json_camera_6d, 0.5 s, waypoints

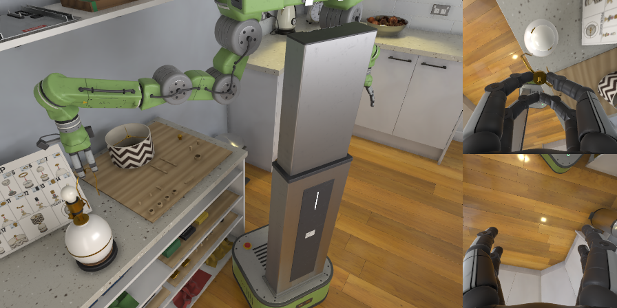R 640 -273 1623, 2 79 61, -94 -19 28, 126, tips 18 -74 147, 18 74 147, -18 74 147, -18 -74 147. L -424 45 942, 3 79 62, -48 -53 70, 16, tips 18 16 147, 18 -17 146, -18 -6 143, -18 6 142. Base. Camera 1734, -3 -79 -61
{"right": {"position": [0.640, -0.273, 1.623], "rotation": [-0.341, 0.578, -0.742, -0.940, -0.190, 0.284], "gripper": 0.126, "thumb": [0.018, -0.074, 0.147], "index": [0.018, 0.074, 0.147], "middle": [-0.018, 0.074, 0.147], "ring": [-0.018, -0.074, 0.147]}, "left": {"position": [-0.424, 0.045, 0.942], "rotation": [-0.875, 0.322, -0.362, -0.484, -0.528, 0.698], "gripper": 0.016, "thumb": [0.018, 0.016, 0.147], "index": [0.018, -0.017, 0.146], "middle": [-0.018, -0.006, 0.143], "ring": [-0.018, 0.006, 0.142]}, "base": [0.000, 0.000, 0.000]}

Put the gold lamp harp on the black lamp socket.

{"right": {"position": [0.640, -0.273, 1.623], "rotation": [-0.341, 0.578, -0.741, -0.940, -0.189, 0.285], "gripper": 0.126, "thumb": [0.018, -0.074, 0.147], "index": [0.018, 0.074, 0.147], "middle": [-0.018, 0.074, 0.147], "ring": [-0.018, -0.074, 0.147]}, "left": {"position": [-0.433, 0.060, 0.909], "rotation": [-0.872, 0.318, -0.372, -0.489, -0.525, 0.697], "gripper": 0.001, "thumb": [0.018, 0.004, 0.142], "index": [0.018, 0.000, 0.140], "middle": [-0.018, -0.001, 0.140], "ring": [-0.018, 0.001, 0.140]}, "base": [0.000, 0.000, 0.000]}
